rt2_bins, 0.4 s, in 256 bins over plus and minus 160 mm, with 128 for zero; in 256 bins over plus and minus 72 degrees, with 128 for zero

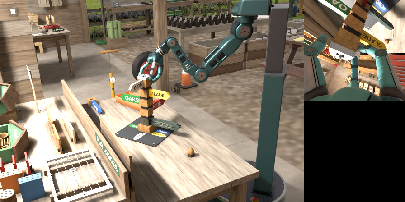R 540 295 338, 11 56 -82, -98 19 1, 65, tips 0 -80 152, 19 11 153, -19 11 152. Base. Camera -121 1880 892, 36 -86 -38, -93 -37 -5

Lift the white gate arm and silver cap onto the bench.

0 133 136 115 128 128 128 142 128 128 128 128 128 128 128 128 128 128 128 128
